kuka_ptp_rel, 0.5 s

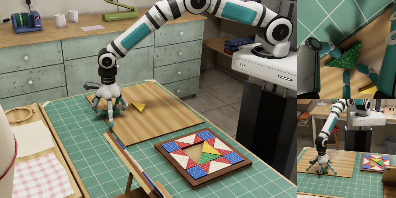R joints 36 64 65 0 51 161, 604 -398 20, 0 0 -100, -96 29 0, 47, tips 0 -31 133, 113 -36 129, 19 25 133, -19 26 133, -113 -36 129. Torso joints 767. Base. Camera 1314 585 727, -61 -64 -47, -73 69 1

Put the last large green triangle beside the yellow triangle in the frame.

PTP_REL {A1 -0.02, A2 0.28, A3 0.05, A4 0.00, A5 -0.33, A6 0.01}
GRIP(39.0)
SET_thumb({thumb_x 0.0, thumb_y 4.1, thumb_z 0.0})
SET_middle({middle_x -2.8, middle_y -3.6, middle_z 0.1})
SET_ring({ring_x 3.1, ring_y -4.1, ring_z 0.1})
